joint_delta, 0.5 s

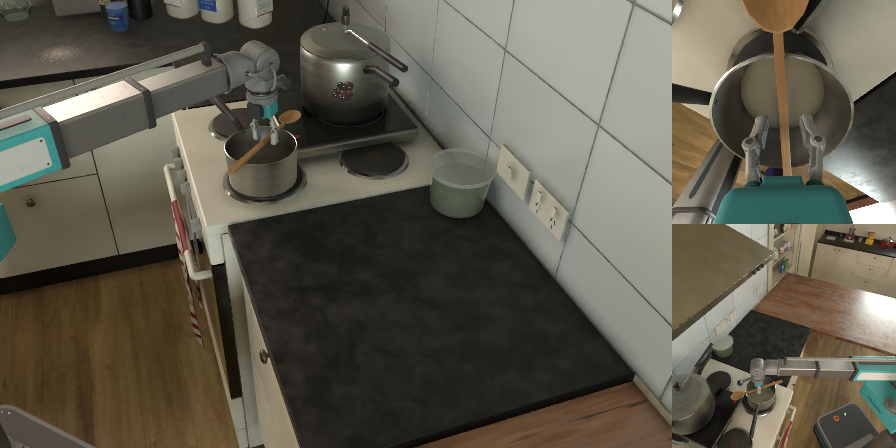R joints -69 162 159 0 -89 159, 343 748 119, 0 1 -100, 100 0 0, 35. Torso joints 715. Camera 1087 -393 952, -34 70 -63, 90 44 1

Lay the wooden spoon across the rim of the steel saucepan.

R500500500500500500501 T515
